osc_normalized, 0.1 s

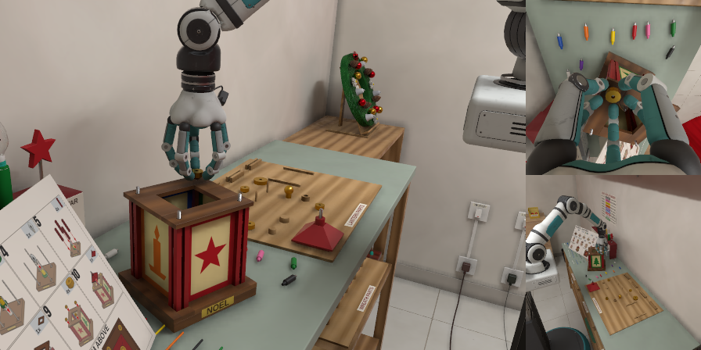R 609 314 209, 0 -1 -100, -61 79 0, 36, tips 0 -26 147, 25 -8 146, 15 21 147, -15 21 147, -25 -8 147. Base. Camera 155 1086 526, 36 -87 -34, -91 -40 6

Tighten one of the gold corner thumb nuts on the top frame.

[0.003, 0.003, -0.002, -0.004, -0.005, 0.312, 0.55, 0.000, 0.000, 0.000, 0.000, 0.000, 0.000, 0.000, 0.000, 0.000, 0.000, 0.000, 0.000, 0.000, 0.000, 0.000, 0.000, 0.000, 0.000]
